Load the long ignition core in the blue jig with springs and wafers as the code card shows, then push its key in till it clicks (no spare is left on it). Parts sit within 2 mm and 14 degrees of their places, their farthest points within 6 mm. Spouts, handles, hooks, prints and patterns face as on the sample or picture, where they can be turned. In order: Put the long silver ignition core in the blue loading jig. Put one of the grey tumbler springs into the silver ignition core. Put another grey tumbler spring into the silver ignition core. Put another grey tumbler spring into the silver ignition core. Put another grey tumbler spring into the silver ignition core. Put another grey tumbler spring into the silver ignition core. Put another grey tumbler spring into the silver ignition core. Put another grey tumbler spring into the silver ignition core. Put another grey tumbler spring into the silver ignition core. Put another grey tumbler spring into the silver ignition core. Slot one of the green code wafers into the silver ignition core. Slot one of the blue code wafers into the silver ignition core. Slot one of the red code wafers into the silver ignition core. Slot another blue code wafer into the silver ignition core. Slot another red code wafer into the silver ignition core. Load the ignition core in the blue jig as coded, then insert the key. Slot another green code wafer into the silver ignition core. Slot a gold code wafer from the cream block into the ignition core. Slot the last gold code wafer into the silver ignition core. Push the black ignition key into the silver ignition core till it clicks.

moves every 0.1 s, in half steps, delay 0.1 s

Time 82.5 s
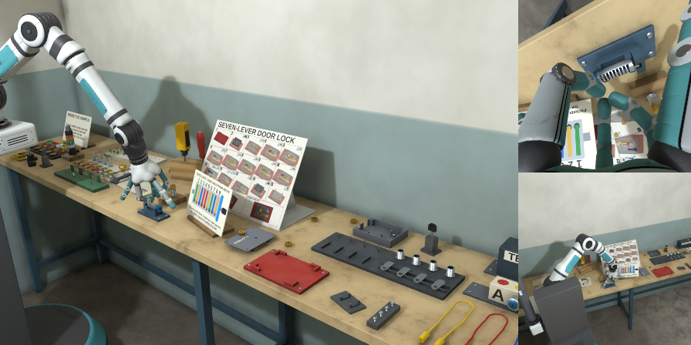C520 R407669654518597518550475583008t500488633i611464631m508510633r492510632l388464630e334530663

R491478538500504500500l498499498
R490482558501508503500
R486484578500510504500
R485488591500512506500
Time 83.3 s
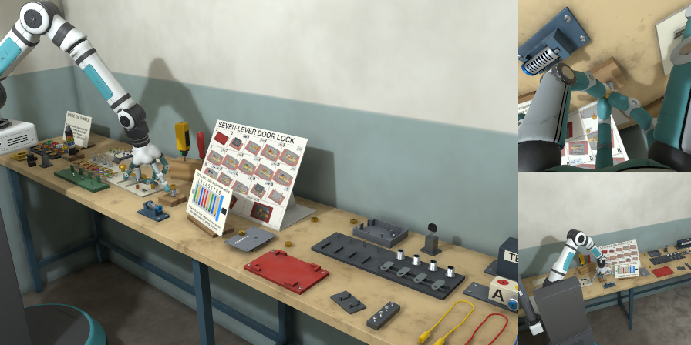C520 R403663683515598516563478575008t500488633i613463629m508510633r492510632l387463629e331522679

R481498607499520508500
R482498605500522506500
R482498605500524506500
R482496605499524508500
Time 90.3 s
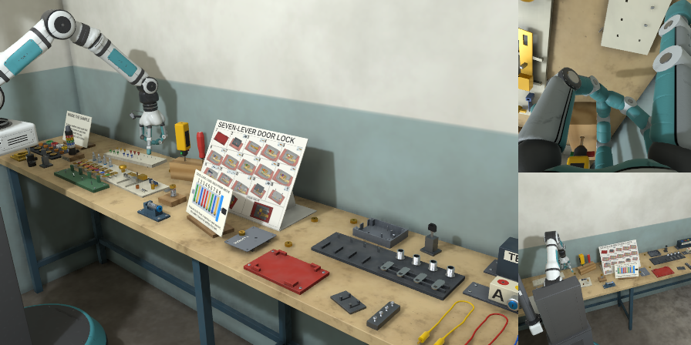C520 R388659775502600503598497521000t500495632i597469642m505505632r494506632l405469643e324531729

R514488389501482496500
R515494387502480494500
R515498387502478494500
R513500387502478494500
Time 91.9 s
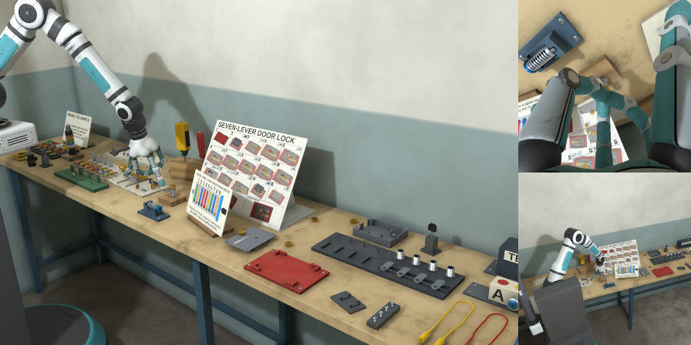C520 R402657679515597517563478574000t500495632i597469642m505505632r494506632l405469643e327518679

R512518395500484494500
R510532411500486494500
R507548434500490496500m491490487r503489494
R505554461497494497500
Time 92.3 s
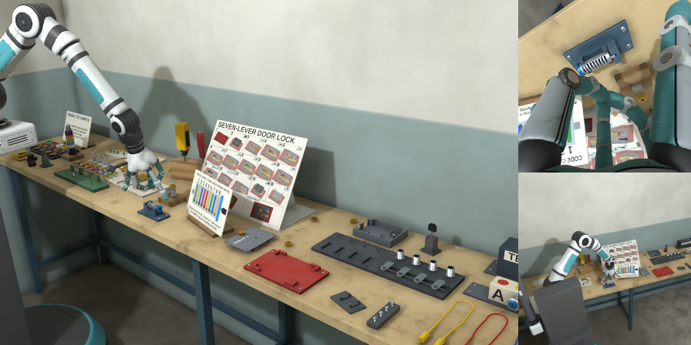C520 R404663658517597519553475581000t500495632i597469642m505505632r494506632l405469643e330523667

R502552484499496497500
R501542496
R502530501
R501514503498500499500
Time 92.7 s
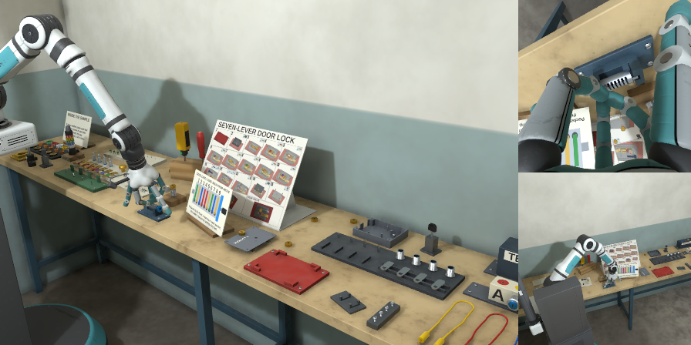C520 R405674654518597519551474582000t500495632i597469642m505505632r494505632l405469643e335531662

hold
hold
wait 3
R499498502t500513487r502490494
R499498504
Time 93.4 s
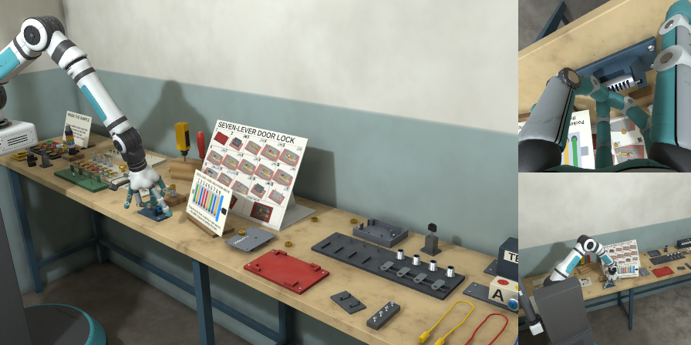C520 R406675654518597519551475583000t500495632i597469642m505505632r494505632l405469643e336533662

hold
hold
hold
R497500501
R497504501
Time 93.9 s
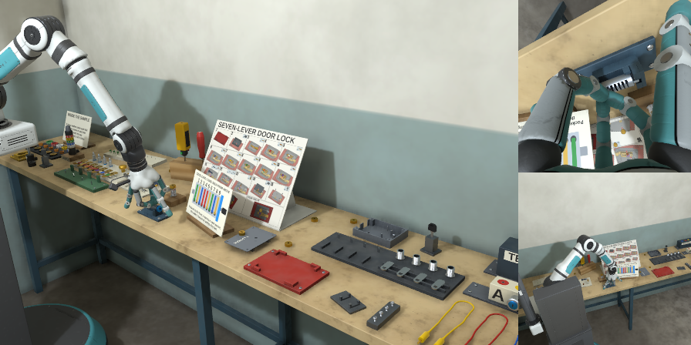C520 R406675655518597519551475583000t500495632i597469642m505505632r494505632l405469643e336533663

R497506501
R499504502
R499504502
R499504502m492490486r501490495
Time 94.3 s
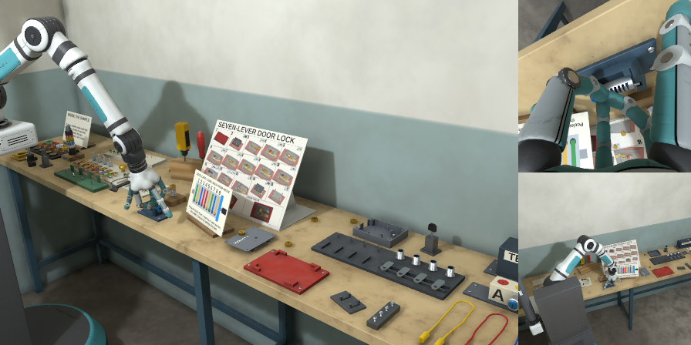C520 R406676655518597519551475583000t500495632i597469642m505505632r494505632l405469643e337533662

hold
hold
hold
hold
hold
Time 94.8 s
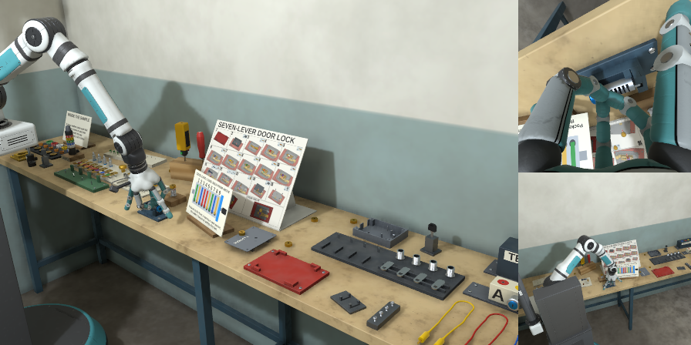C520 R406677655518597519551475583000t500494632i597468642m505505632r494505632l405469643e337534662

hold
hold
R499498502t500511490i502499499m493492490r502493497l496499497
Rt500504497i501500500m498497497r500497499l499499499
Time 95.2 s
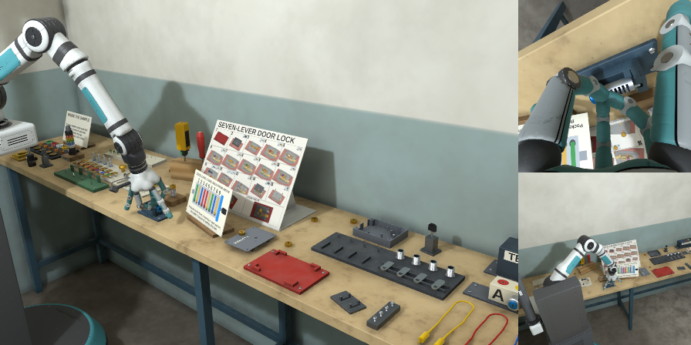C520 R406677655518597519551475583000t500494632i597468642m505505632r494505632l405469643e337534662

Rt500499500m500501500r499500500l499500500
Ri499500501r500501500
Rt500499500m501501500r499501500
R498498499t500498500m501502500r499502500
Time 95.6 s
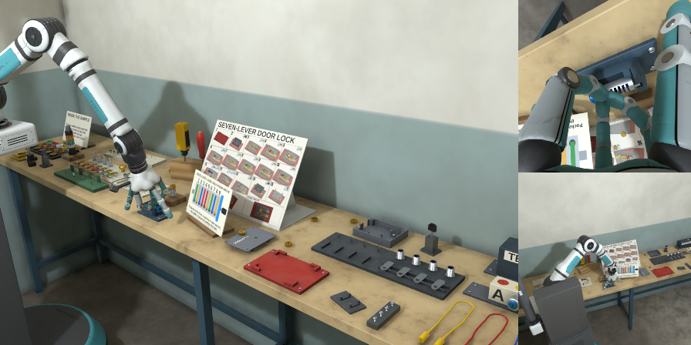C520 R406677655518597519551475583000t500494632i597469642m505506632r493505632l406470644e337534662

Rt500496500i503499498m502504500r498504500l496499498
Rt500496500i506498496r499503500l493498496
Ri508498494r500502500l489496492
Rt500498501r501501501l492497494
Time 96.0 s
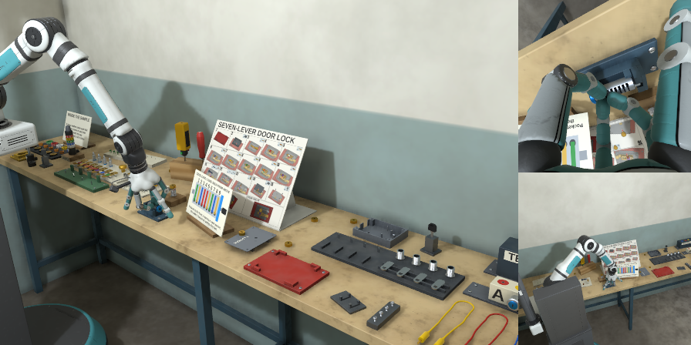C520 R406677655518597519551475583007t500490632i601467639m507509632r491508632l401468641e337534662

R497496501i504499497r501501501l493497494
R498488499i510497491l495498495
R497478497i509497492
R502470494l496499497
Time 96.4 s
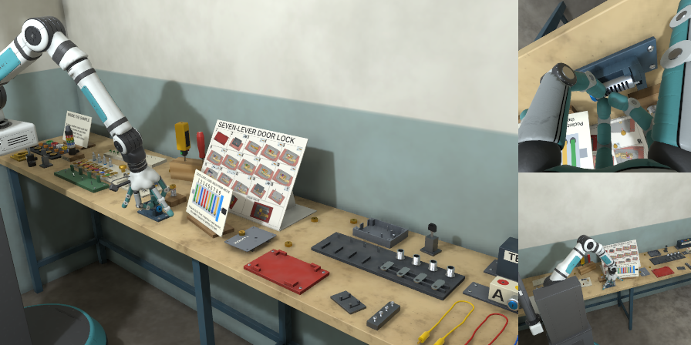C520 R406675655518597519551475582008t500488633i606466635m507510632r492509633l394466636e337533663

R507468494i506498495
R510474497l495499496
R507482499i504498496l496499497
Ri503499497l496499496
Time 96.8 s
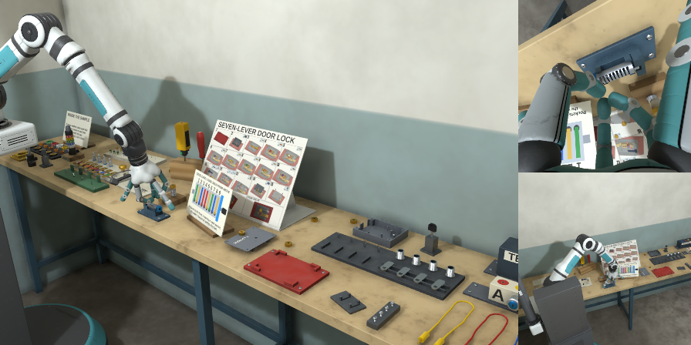C520 R407670654518597519551475582008t500488633i610464632m507510632r492510633l391465633e335530663

R500494500i503499497l497498496
Rl496498496
Rl498499498
Rl497499497
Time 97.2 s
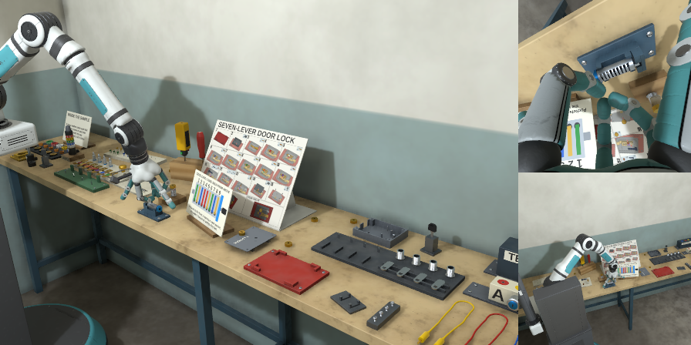C520 R408669654518597519551475583008t500488633i611464631m507510632r492510633l390464632e334530663

R497488507l497499497
R494478519
R491476539500504500500
R487482559501508503500l497499497
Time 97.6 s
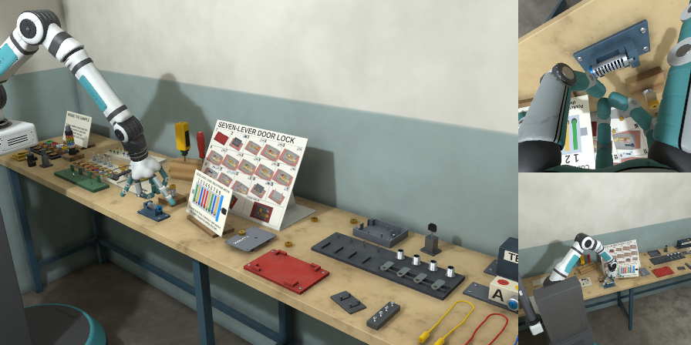C520 R407666657518597518551475582008t500488633i611464631m507510632r492510633l389464631e333528664

R483486579500510504500
R481490596500512506500
R479492606500516506500
R478496608500518506500
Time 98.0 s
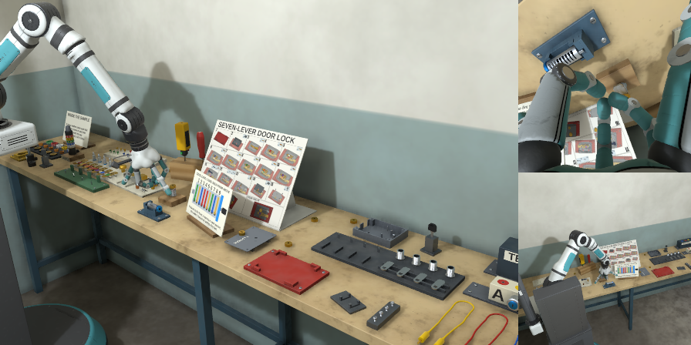C520 R404664675516597517559477578008t500488633i611464631m507510632r492510633l389464631e331523673

R477498607500518506500
R478498608499520508500
R478498608499522508500
R477498607499522508500
